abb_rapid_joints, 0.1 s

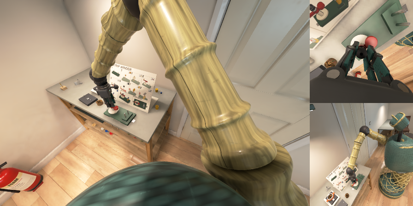R joints 133 -15 33 90 160 45 143, 706 191 102, 0 -1 -100, -100 8 0, 25. Torso joints 584. Base. Camera 130 -16 634, 69 -14 -71, -20 -98 0
MoveAbsJ [133.4,-15.1,32.6,90.2,159.6,45.0,142.5], vmax, fine, tool0;
g_MoveTo 24.6;
Set_torso [583.7];
Set_base [0.0,0.0,0.0];

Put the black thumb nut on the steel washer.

MoveAbsJ [133.5,-15.3,32.5,90.0,159.4,45.4,142.5], vmax, fine, tool0;
g_MoveTo 15.2;
